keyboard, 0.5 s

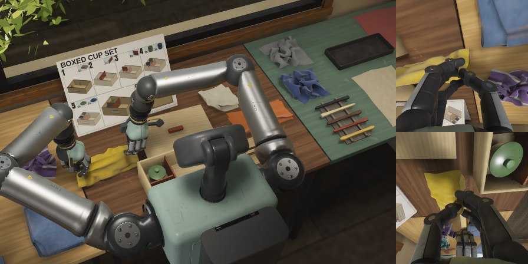R -154 1428 1053, -18 98 -11, 43 -2 -90, 0, tips 0 -8 145, 23 -4 145, 0 8 148, -23 3 146. L -331 1448 977, 11 99 3, -98 11 -14, 0, tips 0 2 144, 23 -4 145, 0 -15 148, -23 3 145. Base. Camera 1554, 4 78 62, 100 -5 0

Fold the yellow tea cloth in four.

R> a8 f15 w24 l2 L> a9 f6 w27
